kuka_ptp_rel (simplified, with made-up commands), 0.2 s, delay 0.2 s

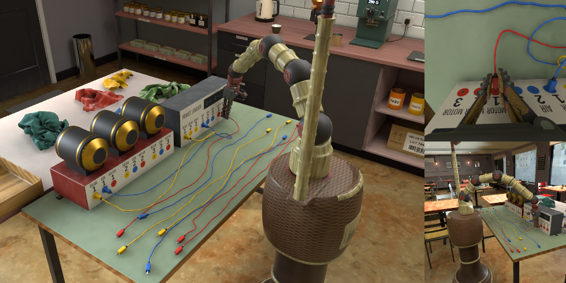R joints 30 43 27 60 9 43 -41, 711 -357 68, 18 2 -98, -8 100 1, 13. Torso joints 307. Base. Camera -507 1333 1135, 53 -68 -51, -78 -62 1

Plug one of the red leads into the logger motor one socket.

PTP_REL {A1 -0.20, A2 0.75, A3 -0.50, A4 -0.82, A5 -0.14, A6 0.54, A7 0.36}
GRIP(0.0)
